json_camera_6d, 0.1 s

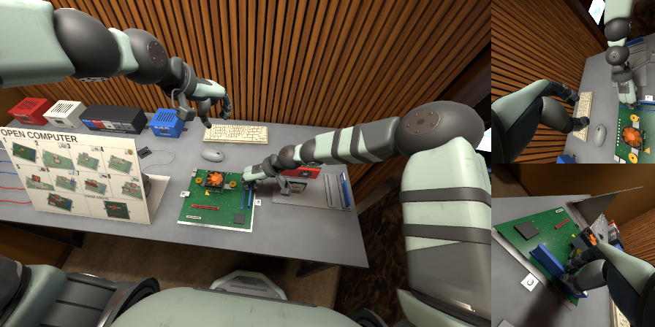R 18 82 669, -6 58 81, -99 -13 1, 5, tips 13 29 104, 20 46 107, 5 46 105, -9 36 47. L -70 -105 453, 1 54 84, -71 59 -38, 32, tips 13 -17 104, 20 -62 105, 5 -62 105, -8 -34 55. Base. Head 7 54. Camera 650, 0 -58 -81
{"right": {"position": [0.018, 0.082, 0.669], "rotation": [-0.113, 0.806, -0.581, -0.992, -0.129, 0.015], "gripper": 0.005, "thumb": [0.013, 0.029, 0.104], "index": [0.020, 0.046, 0.107], "middle": [0.005, 0.046, 0.105], "ring": [-0.009, 0.036, 0.047]}, "left": {"position": [-0.070, -0.105, 0.453], "rotation": [0.699, 0.596, -0.395, -0.715, 0.590, -0.375], "gripper": 0.032, "thumb": [0.013, -0.017, 0.104], "index": [0.020, -0.062, 0.105], "middle": [0.005, -0.062, 0.105], "ring": [-0.008, -0.034, 0.055]}, "base": [0.000, 0.000, 0.000], "head": [0.121, 0.949]}

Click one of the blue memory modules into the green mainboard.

{"right": {"position": [0.018, 0.075, 0.657], "rotation": [-0.112, 0.805, -0.582, -0.992, -0.128, 0.014], "gripper": 0.010, "thumb": [0.013, 0.026, 0.104], "index": [0.020, 0.051, 0.106], "middle": [0.005, 0.050, 0.104], "ring": [-0.009, 0.036, 0.048]}, "left": {"position": [-0.069, -0.105, 0.453], "rotation": [0.699, 0.597, -0.393, -0.715, 0.589, -0.376], "gripper": 0.032, "thumb": [0.013, -0.017, 0.104], "index": [0.020, -0.062, 0.105], "middle": [0.004, -0.062, 0.105], "ring": [-0.008, -0.034, 0.055]}, "base": [0.000, 0.000, -0.001], "head": [0.121, 0.949]}
